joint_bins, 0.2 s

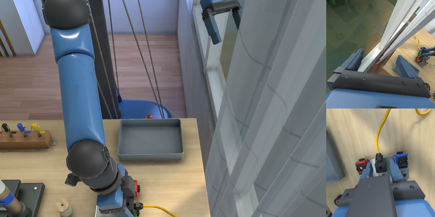R joints 45 31 38 16 -67 -84, 484 -536 72, 22 14 -97, 54 -84 0, 49. L joints -32 -2 113 0 -64 -172, 508 -45 299, 64 -38 -67, -44 -89 9, 94. Torso joints 845. Camera 703 -743 743, -35 58 -73, 85 52 1

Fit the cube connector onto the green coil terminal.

129 121 149 127 114 131 133 128 128 128 128 128 128 255 128
